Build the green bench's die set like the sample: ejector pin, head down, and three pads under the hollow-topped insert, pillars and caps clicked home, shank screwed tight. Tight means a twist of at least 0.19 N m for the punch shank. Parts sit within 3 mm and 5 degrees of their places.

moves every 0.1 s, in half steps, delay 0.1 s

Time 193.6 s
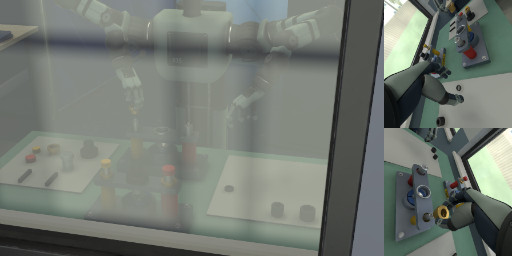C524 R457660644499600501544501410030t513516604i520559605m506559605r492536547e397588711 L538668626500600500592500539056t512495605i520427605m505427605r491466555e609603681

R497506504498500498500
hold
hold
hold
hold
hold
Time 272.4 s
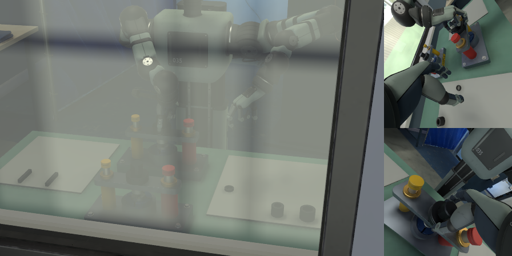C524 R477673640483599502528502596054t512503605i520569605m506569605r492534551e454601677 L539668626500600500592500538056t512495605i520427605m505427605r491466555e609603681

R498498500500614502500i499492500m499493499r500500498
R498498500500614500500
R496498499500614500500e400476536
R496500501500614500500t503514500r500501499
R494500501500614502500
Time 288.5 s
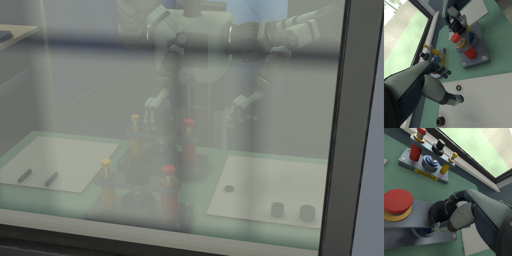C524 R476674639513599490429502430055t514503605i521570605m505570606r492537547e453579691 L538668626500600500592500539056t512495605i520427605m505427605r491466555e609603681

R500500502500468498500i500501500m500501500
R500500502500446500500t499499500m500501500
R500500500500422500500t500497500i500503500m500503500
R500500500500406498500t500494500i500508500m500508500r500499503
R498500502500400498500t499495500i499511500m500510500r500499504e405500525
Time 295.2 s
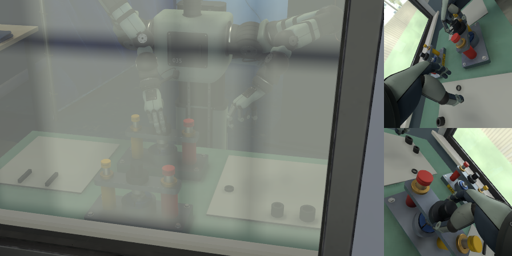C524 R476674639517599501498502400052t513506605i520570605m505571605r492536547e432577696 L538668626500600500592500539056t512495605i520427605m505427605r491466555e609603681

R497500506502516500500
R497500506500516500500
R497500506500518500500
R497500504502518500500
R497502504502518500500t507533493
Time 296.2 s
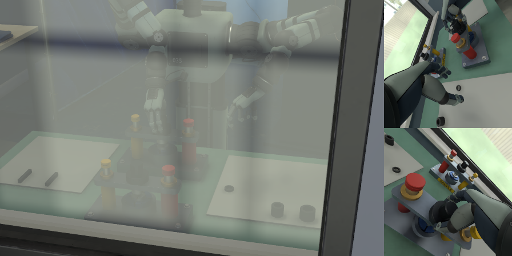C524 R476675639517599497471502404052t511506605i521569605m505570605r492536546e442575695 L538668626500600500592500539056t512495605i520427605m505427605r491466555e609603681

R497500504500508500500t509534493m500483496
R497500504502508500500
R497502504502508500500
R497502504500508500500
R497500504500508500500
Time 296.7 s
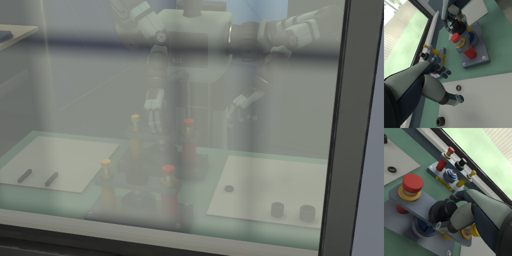C524 R476675639517599496466502406052t512505605i521569605m505570605r492536546e443575695 L538668626500600500592500538056t512495605i520427605m505427605r491466555e609603681

hold
R497502504502506500500
R497500504500508500500
R497500504500510500500t509534493
R497502504500512500500
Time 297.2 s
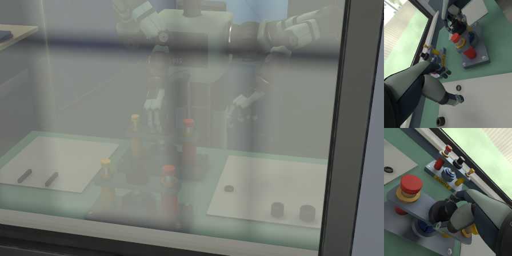C524 R476675639516599495462502408052t511506605i521569605m506570605r492536546e446575695 L538668626500600500592500539056t512495605i520427605m505427605r491466555e609603681

R497502504502516500500
R497498504500498500500t511534493i496482497
hold
hold
hold
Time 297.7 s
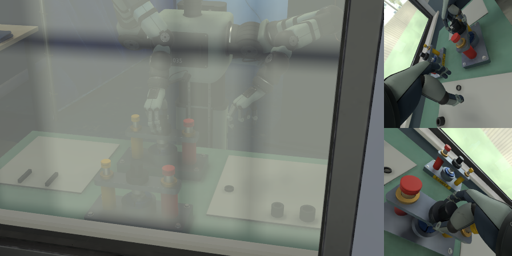C524 R476674639516599495461502408052t513505605i521569605m505570605r492536546e446575695 L538668626500600500592500539056t512495605i520427605m505427605r491466555e609603681

hold
Rt508526496i497486498m499487497
Rt503509500i499495500m500495500
R497496504t500499500i500501500m501500500
R497494504m500501500
R498494502i500501500
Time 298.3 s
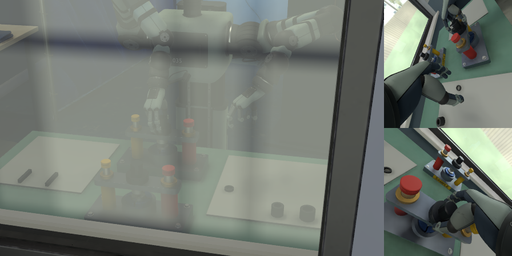C524 R476674639516599495461502408055t512503605i521571605m506572605r492536546e446575696 L538668626500600500592500539056t512495605i520427605m505427605r491466555e609603681

R500490502t501500500m500501500
R500480502t500498500i500502500m500503500
R500468502t500494500i499508500m500506500r500499503
R498450502t500493500i499510500m500508500r500499504
R492436503500498500500t500496500i499507500r500499504
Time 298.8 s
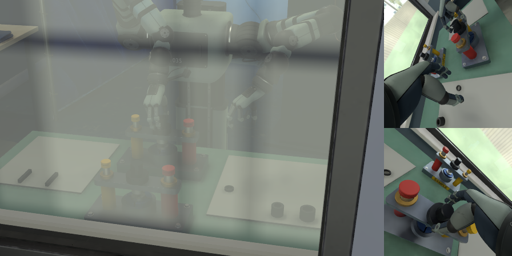C524 R476669639516599495460502408065t512499605i521577606m506577605r492535548e444571700 L538668626500600500592500538056t512495605i520427605m505427605r491466555e609603681

R466440509500486502500r500499505
R441456516501472504500r500499504
R430476520501466504500r500499504
R430490520499464504500
R435496517499464506500
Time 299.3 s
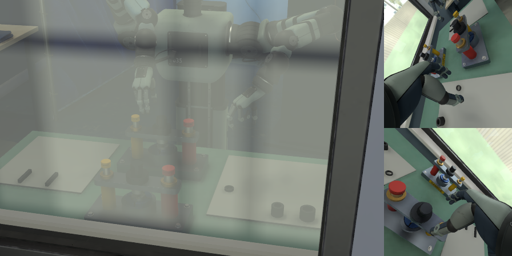C524 R466658642515599498476502403073t512496605i520582605m506581605r492534554e430568710 L538668627500600500592500538056t512495605i520427605m505427605r491466555e609603681

R441498516499464506500
R443500516499464506500
R443500518499464506500
R441502518499464506500
R443504516499464506500
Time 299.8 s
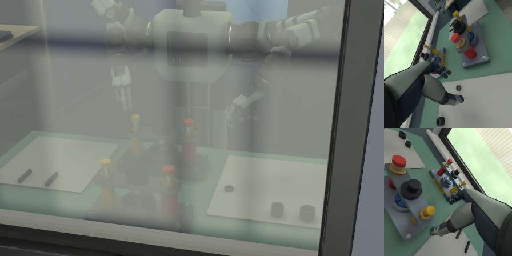C524 R448657646509600502513501401073t512496605i520582605m506581605r492533555e405574722 L538668626500600500592500539056t512495605i520427605m505427605r491466555e609603681

R443506516497464506500
R441506516497464506500
R439508517497464506500e455536532
R439510517497464506500e459536528
R437514519497466504500
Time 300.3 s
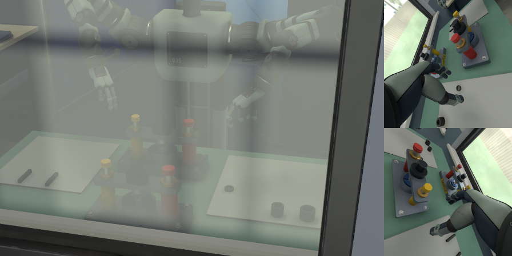C524 R432660650503600501545500411073t512496605i520582605m506581605r492533555e392583731 L538668626500600500592500538056t512495605i520427605m505427605r491466555e609603681

R437516519497470504500
R445518516497478504500
R454518513498486502500
R470518510500492502500
R483516506
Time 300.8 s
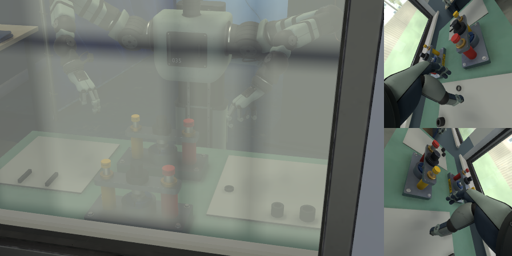C524 R418664654501600500562499422073t512496605i520582605m506581605r492533555e387589736 L538668626500600500592500539056t512495605i520427605m505427605r491466555e609603681

R493512505
R497506504
hold
hold
hold
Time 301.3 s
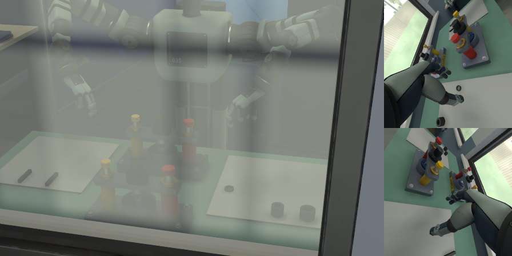C524 R416667654500600500563500423073t512496605i520582605m506581605r492533555e387590736 L538668626500600500592500538056t512495605i520427605m505427605r491466555e609603681

hold
hold
R502498500
hold
hold
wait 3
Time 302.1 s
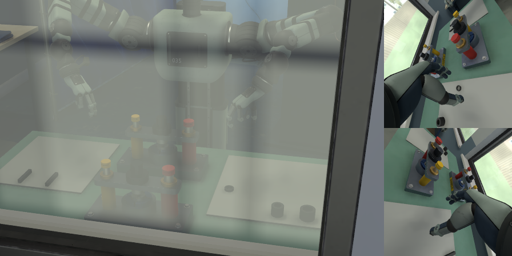C524 R416667654500600500563500423073t512496605i520582605m506581605r492533555e387590735 L538668626500600500592500539056t512495605i520427605m505427605r491466555e609603681

hold
hold
hold
hold
hold
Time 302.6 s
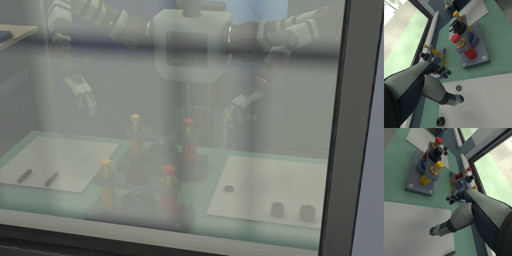C524 R416667654500600500563500423073t512496605i520582605m506581605r492533555e387590735 L538668626500600500592500539056t512495605i520427605m505427605r491466555e609603681

done
